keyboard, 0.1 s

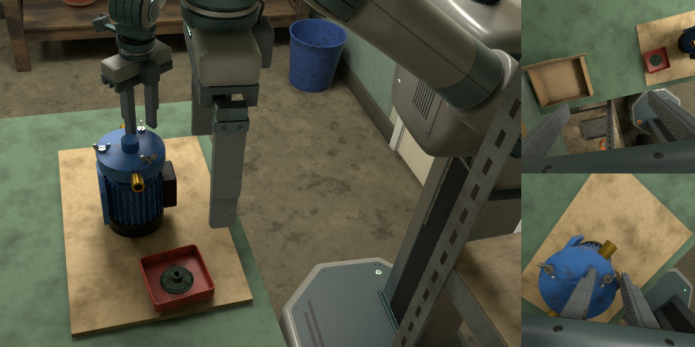R -171 717 919, 0 100 0, 67 0 74, 40. L -13 387 440, 0 100 0, -20 0 98, 128. Camera 1761, 6 66 74, 100 -9 0

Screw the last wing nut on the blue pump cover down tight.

R> q12
